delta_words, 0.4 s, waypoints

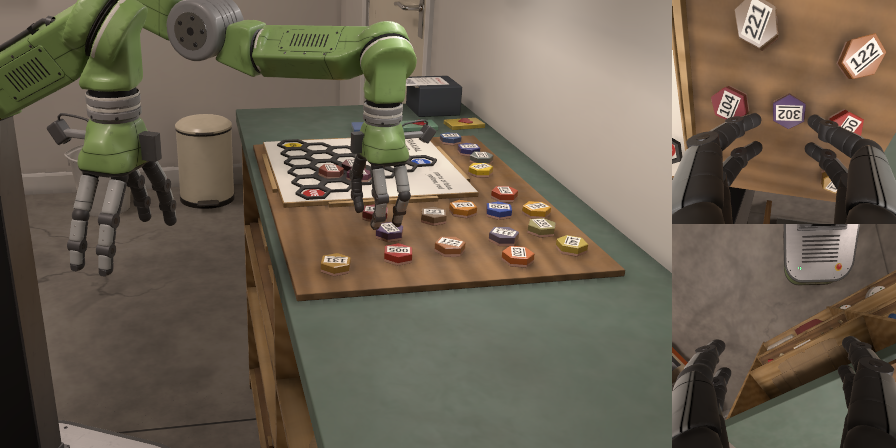R -247 407 884, 0 100 0, 31 0 95, 126, tips 18 -74 147, 18 74 147, -18 74 147, -18 -74 147. L 75 497 1189, -1 100 1, 34 1 -94, 51, tips 18 34 147, 18 -33 147, -18 -34 147, -18 34 147. Base. Camera 554, 1 40 92, 100 -2 0

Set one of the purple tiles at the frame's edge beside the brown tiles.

R away 1 tipaway 0 L right 2 down 8 near 6 tipnear 1 open 1t500500500i500499500m500500500r500500500 B500500500
